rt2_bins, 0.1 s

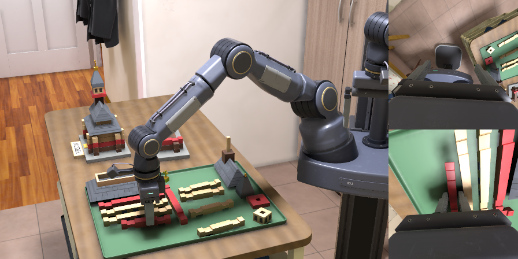R 449 -597 28, 0 0 -100, -90 -43 0, 26. L 373 -58 319, 0 0 -100, 0 -100 0, 110. Base. Camera 1584 -170 838, -88 -23 -42, -25 97 -1

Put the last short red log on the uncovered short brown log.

0 128 128 125 128 128 128 195 128 128 128 128 128 128 0 128 128 128
